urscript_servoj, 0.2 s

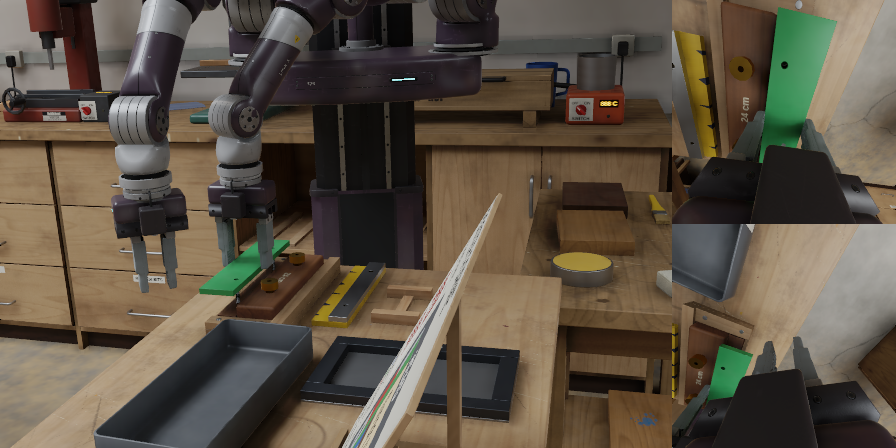R joints 13 67 17 53 0 43 -32, 564 -306 91, 0 0 -100, 33 -94 0, 27. L joints -47 77 7 53 0 43 31, 417 -199 68, -1 0 -100, -27 -96 0, 53. Torso joints 886. Base. Camera 1640 -25 478, -96 -3 -28, -1 100 -5
servoj([0.2269, 1.1745, 0.2941, 0.9317, -0.0008, 0.7432, -0.5622]) # right
rq_move(182) # right
servoj([-0.8270, 1.3433, 0.1222, 0.9277, 0.0037, 0.7510, 0.5466]) # left
rq_move(111) # left
set_torso([0.886])
set_base([0.000, 0.000, 0.0000])

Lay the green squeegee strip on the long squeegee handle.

servoj([0.2269, 1.1722, 0.2952, 0.9339, -0.0009, 0.7419, -0.5623]) # right
servoj([-0.8229, 1.3540, 0.1177, 0.9170, 0.0053, 0.7566, 0.5413]) # left
rq_move(135) # left
set_base([0.000, 0.000, -0.0001])
